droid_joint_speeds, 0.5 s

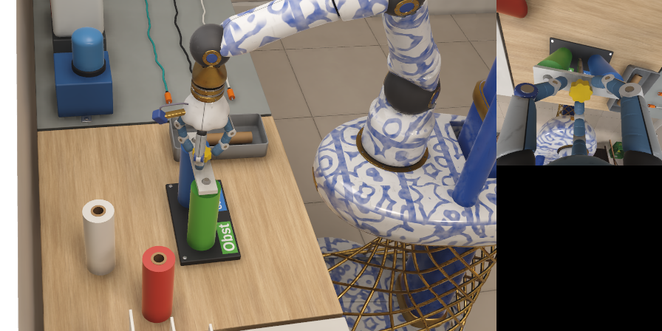R joints -49 25 -43 102 20 61 99, 488 114 212, 0 0 -100, -19 -98 0, 43, tips 0 -29 146, 27 15 146, -25 15 146. Torso joints 458. Base. Camera 597 1152 1212, -14 -70 -70, -99 9 11

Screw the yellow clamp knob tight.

[0.33, -0.09, 0.45, 0.00, -0.24, -0.04, -1.81, 0.69, 0.000, 0.000, 0.000, 0.000, 0.000, 0.000, 0.000, 0.000, 0.000, 0.000, 0.000, 0.000, 0.000]
